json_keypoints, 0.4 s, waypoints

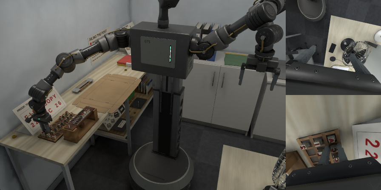R 542 -594 31, 0 0 -100, 4 -100 0, 25. L 354 525 501, 0 0 -100, 0 100 0, 110. Base. Camera 1315 448 976, -77 -36 -52, -41 91 -2
{"right": {"points": [542.1, -594.2, 151.4, 540.8, -572.0, 31.3, 542.6, -616.8, 31.4]}, "left": {"points": [353.8, 524.7, 621.4, 353.8, 589.7, 501.4, 353.8, 459.7, 501.4]}, "base": [0.0, 0.0, 0.000]}

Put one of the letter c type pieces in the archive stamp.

{"right": {"points": [542.7, -593.7, 151.2, 541.7, -580.0, 31.2, 542.8, -607.8, 31.2]}, "left": {"points": [354.0, 524.8, 621.3, 353.9, 589.8, 501.3, 353.9, 459.8, 501.3]}, "base": [0.1, 0.0, 0.000]}
